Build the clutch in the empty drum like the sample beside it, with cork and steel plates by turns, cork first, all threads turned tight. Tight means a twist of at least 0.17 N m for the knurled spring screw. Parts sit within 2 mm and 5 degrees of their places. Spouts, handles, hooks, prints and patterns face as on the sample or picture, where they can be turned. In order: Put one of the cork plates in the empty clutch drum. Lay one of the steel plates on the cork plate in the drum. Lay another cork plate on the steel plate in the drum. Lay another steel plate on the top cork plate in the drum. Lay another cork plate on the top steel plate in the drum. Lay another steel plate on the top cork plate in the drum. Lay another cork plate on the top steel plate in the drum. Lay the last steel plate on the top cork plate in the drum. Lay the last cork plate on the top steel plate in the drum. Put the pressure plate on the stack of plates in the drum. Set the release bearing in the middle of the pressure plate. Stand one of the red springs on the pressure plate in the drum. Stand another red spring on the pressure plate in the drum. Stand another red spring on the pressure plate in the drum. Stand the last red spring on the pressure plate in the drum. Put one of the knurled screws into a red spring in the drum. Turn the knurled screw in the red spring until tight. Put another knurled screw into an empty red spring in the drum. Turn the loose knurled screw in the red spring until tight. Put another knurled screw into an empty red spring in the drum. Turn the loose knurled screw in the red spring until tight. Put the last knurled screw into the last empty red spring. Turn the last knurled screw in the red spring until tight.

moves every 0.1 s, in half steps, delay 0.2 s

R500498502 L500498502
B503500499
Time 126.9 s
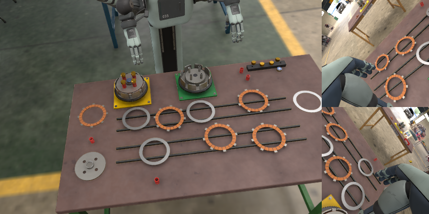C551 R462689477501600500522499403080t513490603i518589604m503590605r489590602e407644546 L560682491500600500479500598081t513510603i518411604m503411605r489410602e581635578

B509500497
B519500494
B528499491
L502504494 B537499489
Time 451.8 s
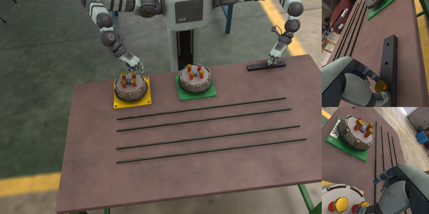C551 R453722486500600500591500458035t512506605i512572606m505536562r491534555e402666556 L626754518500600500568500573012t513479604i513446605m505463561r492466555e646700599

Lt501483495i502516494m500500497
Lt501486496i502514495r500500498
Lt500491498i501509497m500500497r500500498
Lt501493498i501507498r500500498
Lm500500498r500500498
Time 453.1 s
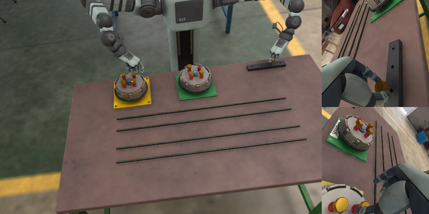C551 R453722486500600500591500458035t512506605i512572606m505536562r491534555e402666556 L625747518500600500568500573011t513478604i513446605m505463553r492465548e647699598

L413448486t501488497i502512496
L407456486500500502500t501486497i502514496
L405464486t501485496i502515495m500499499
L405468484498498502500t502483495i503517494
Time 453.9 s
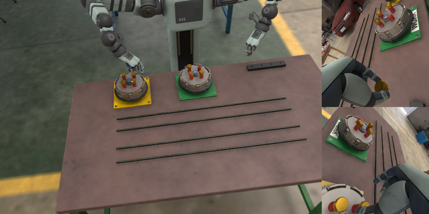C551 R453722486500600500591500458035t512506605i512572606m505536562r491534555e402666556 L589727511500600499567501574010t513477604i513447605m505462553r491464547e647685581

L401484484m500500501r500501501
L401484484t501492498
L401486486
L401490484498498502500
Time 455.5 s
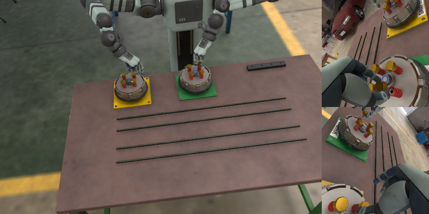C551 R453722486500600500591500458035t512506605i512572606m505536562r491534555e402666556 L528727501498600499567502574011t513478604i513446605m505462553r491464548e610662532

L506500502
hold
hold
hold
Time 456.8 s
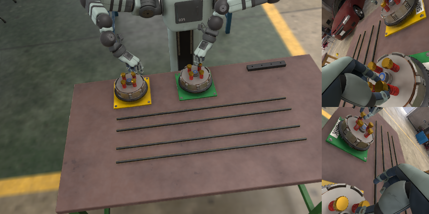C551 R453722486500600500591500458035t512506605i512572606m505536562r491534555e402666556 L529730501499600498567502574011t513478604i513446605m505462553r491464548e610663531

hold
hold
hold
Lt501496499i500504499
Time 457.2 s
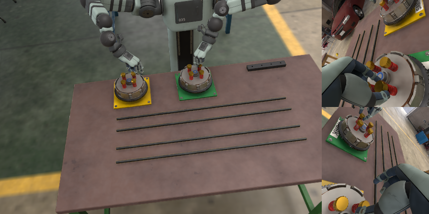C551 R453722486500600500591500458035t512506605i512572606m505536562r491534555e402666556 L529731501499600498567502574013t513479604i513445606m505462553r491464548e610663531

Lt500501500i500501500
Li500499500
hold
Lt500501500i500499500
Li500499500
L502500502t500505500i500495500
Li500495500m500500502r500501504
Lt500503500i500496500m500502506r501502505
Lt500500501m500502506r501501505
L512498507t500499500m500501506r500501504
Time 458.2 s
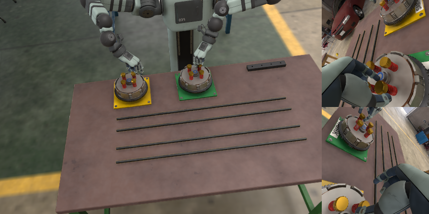C551 R453722486500600500591500458035t512506605i512572606m505536562r491534555e402666556 L529731501499600498567502574020t513483604i513440606m505462555r491465550e610663531

L526498511502500498500r500500503
L523496517504498498500
L507498518
L497500524i500506499m500500501
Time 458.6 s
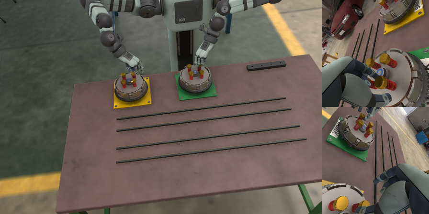C551 R453722486500600500591500458035t512506605i512572606m505536562r491534555e402666556 L532731502500600500567500575022t513482604i513433606m505464562r492466555e613663533

L497500534i501509499
L514500537i501512499
L541500532i501515498
L552500504i500517498
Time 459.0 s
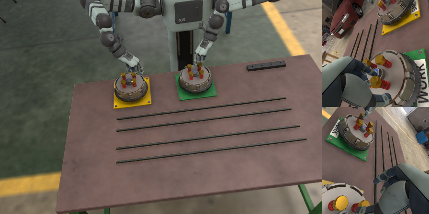C551 R452722485500600500591500458035t512506605i512572606m505536562r491534555e402666556 L531731507500600500566500575024t513482604i512429606m505464562r492466555e612662533

L540500464i499514498e526524507
L502502456i499500500
L469500475i499495501
L460498498i499494501
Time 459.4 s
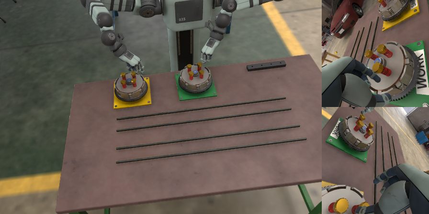C551 R453722486500600500591500458035t512506605i512572606m505536562r491534555e402666556 L539731505500600500566500575015t513483604i513446604m505464563r492466555e619664537

L469496515i500495501
L479498529i501497500
L490498538i502502500
L512500539i502507500
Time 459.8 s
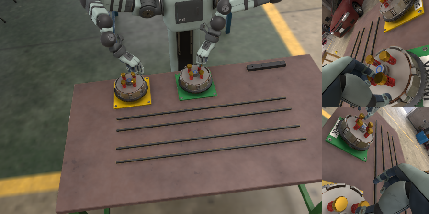C551 R453722485500600500591500458035t512506605i512572606m505536562r491534555e402666556 L532731503500600500566500575022t513482604i511433605m505464563r492466555e613663533

L541500532i501511500
L550500506i500514499
L540500466i499514499
L506502454i499504499
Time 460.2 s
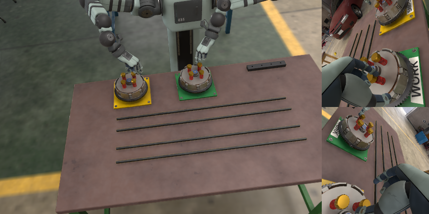C551 R452722486500600500591499458035t512506605i512572606m505536562r491534555e402666556 L534731510500600500567500574021t513483604i515435606m505464563r492466555e615662535

L473502475500500500500i499498500e473506475
L460498500i499496500
L467496515
L475496529i500496501
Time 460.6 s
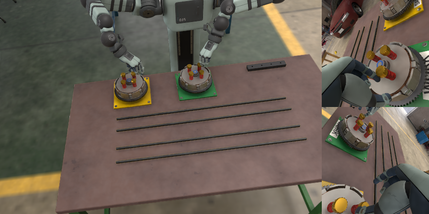C551 R453722485500600500591500458035t512506605i512572606m505536562r491534555e402666556 L535732502500600500566500575017t513482604i512443605m505464563r492466555e616664535

L486498541i502503500
L510498542i502508500
L541500534i502512499
L552500504i501514499
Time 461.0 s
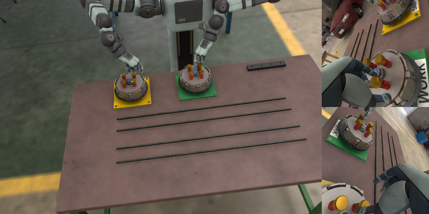C551 R452722486500600500591500458035t512506605i512572606m505536562r491534555e402666556 L531731508500600500567500575024t513482604i513428606m505464563r492466555e612662533

L540500466i499514498
L506502456i499504499
L473502475i499498500
L460498498i499496501e465498474
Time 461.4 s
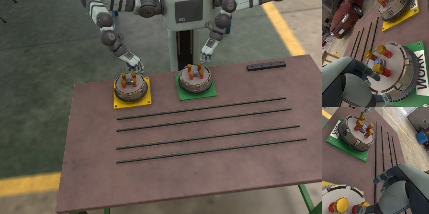C551 R453722486500600500591500458035t512506605i512572606m505536562r491534555e402666556 L538731503500600500566500575017t513483604i514443604m505464563r492466555e618665536

L467496515i499495501
L477496531i500496501
L488498542i502503500
L510498540i502508500
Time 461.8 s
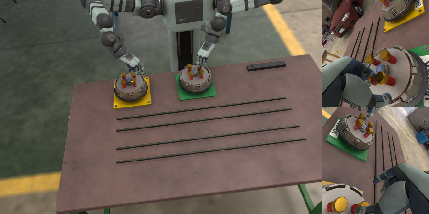C551 R453722485500600500591500458035t512506605i512572606m505536562r491534555e402666556 L532731503500600500566500575022t513482604i511433605m505464563r492466555e613664533

L541500534i502512500
L552502506i501514499
L542502466i499515498
L506500454i499505499
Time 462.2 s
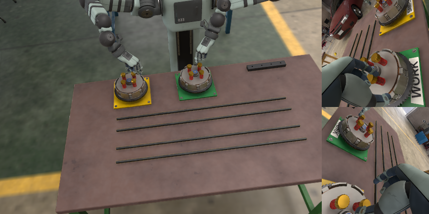C551 R452722486501600500591499458035t512506605i512572606m505536562r491534555e402666556 L534731510500600500567500574021t513483604i515434606m505464563r492466555e615663535

L473500475i499498500
L460498500i499496501
L467496515i499494501
L477498531
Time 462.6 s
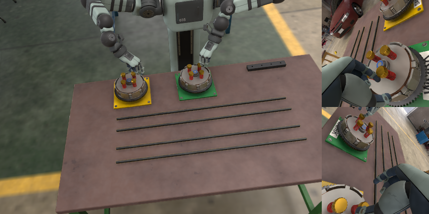C551 R453722485500600500591500458035t512506605i512572606m505536562r491534555e402666556 L535732502500600500566500575017t513482604i513443604m505464563r492466555e616664535

L488500542e494500496
L512500541i502508500
L541500534i502512499
L552500506i501514499
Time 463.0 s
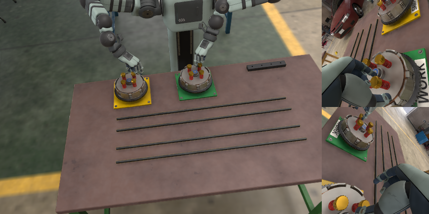C551 R452722486500600500591500458035t512506605i512572606m505536562r491534555e402667556 L531731507500600500566500575024t513482604i511428606m505464563r492466555e612663533

L542502466i499515498
L512502450i499505499
L485502465i499498500
L466500499i499496501
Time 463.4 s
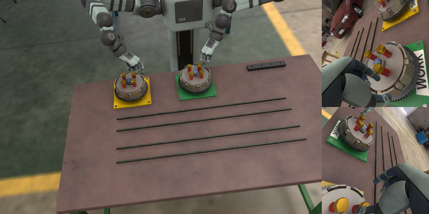C551 R453722486500600500591500458035t512506605i512572606m505536562r491534555e402666556 L538732504500600500567500575017t513483604i514442604m505464563r492466555e619665537

L453498534
L445496532e447484472
L442498502e443498466
L472498461
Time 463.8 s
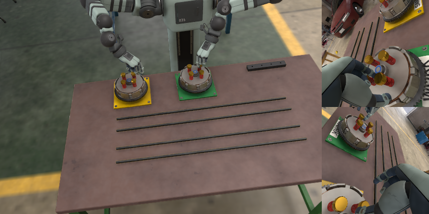C551 R453722485500600500591500458035t512506605i512572606m505536562r491534555e402666556 L531732504500600500566500575022t513482604i511431606m505464563r492466555e613663533

L520500445
L553500468
L566500509t493496500
L534500544t493493500
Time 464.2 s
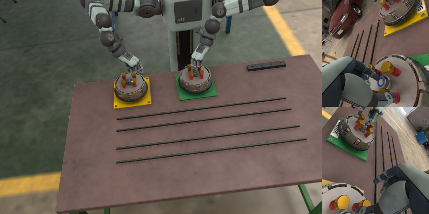C551 R452722486500600500591500458035t512506605i512572606m505536562r491534555e402666556 L527732498500600501567499575025t522489605i513439605m505464563r492466555e607664529

L483498559t498498500
L448498536e453486476
L438500499e443496468
L472498461i501507500e473510479
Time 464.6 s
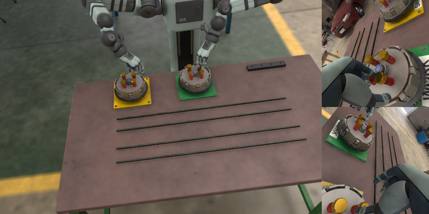C551 R453722485500600500591500458035t512506605i512572606m505536562r491534555e402666556 L531732504499600500566501575023t512482605i511430606m505464563r492466555e613663533

L522498445i500502500e518518501
L555500468e545520518
L564500509t493497500i500499500e555512530
L530500543t494495499e531498521
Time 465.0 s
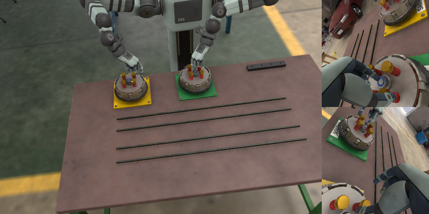C551 R452722486500600500591500458035t512506605i512572606m505536562r491534555e402666556 L528732498500600501567500575025t521489605i513439606m505464563r492466555e607664529

L481498559t499498500e482482497
L450498536e451482476
L436500499i502508499
L470498461i501507499
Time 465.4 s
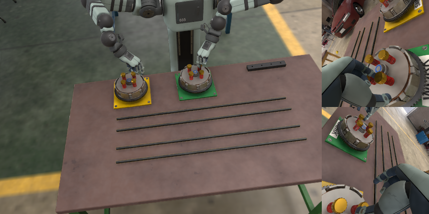C551 R453722485500600500591500458035t512506605i512572606m505536562r491534555e402666556 L531732504500600499566501575024t512483605i511429606m505464563r492466555e613664533

L522500445i500502500
L541502468
L530504507t493498499i500499500
L515506525t486498500
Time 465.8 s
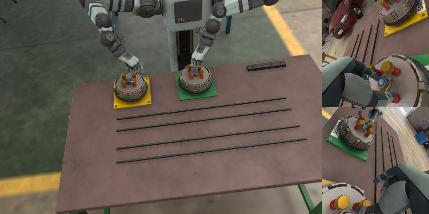C551 R452722486500600500591500458035t512506605i512572606m505536562r491534555e402666556 L527732498499600500567500575021t526485605i512439605m505464563r492466555e609664530

Lt492497499
L498498510t497499500
Lt500499500
Lt501500500
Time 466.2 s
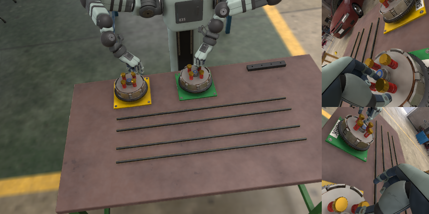C551 R453722485500600500591500458035t512506605i512572606m505536562r491534555e402666556 L529733500500600500566500575019t512483604i513438605m505464563r492466555e610664531

hold
Lt501498500i500501500
Lt500495500i500504500
Lt500495500
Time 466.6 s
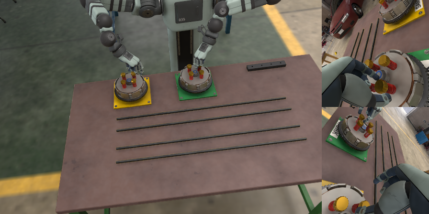C551 R453722486500600500591500458035t512506605i512572606m505536562r491534555e402666556 L529732501500600500567500575019t512482604i513438605m505464563r492466555e610664531

Lt500496500i500504500
Lt500496500i500504500
Lt500501500i500504500
Li500504500
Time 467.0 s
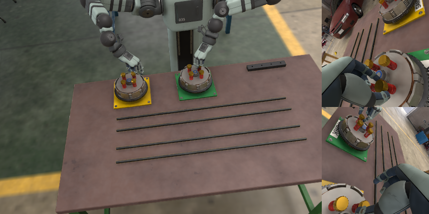C551 R453722486500600500591500458035t512506605i512572606m505536562r491534555e402666556 L529732501500600500567500575012t512478605i513442605m505464563r492466555e610664531

Lt501493499i501505499
Lt502481494i503516494m500500498r500500498
Lt503471489i504525489m500500497
Lt503470487i504527487r500500497
Li504527487m500500497
Lr500500498
